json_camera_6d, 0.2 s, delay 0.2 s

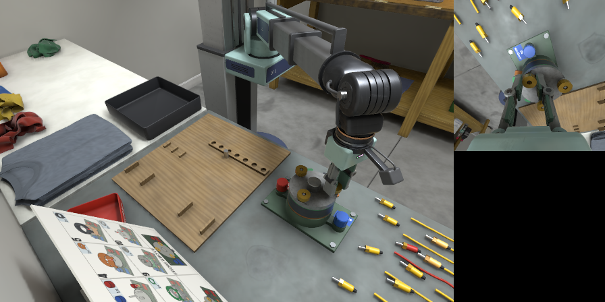R 239 74 575, 7 73 68, -89 35 -29, 26. Camera 581, -6 -73 -68
{"arm": {"position": [0.239, 0.074, 0.575], "rotation": [0.446, 0.588, -0.675, -0.893, 0.348, -0.287], "gripper": 0.026}}

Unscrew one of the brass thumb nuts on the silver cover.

{"arm": {"position": [0.239, 0.074, 0.575], "rotation": [0.980, 0.078, -0.182, -0.186, 0.674, -0.715], "gripper": 0.016}}
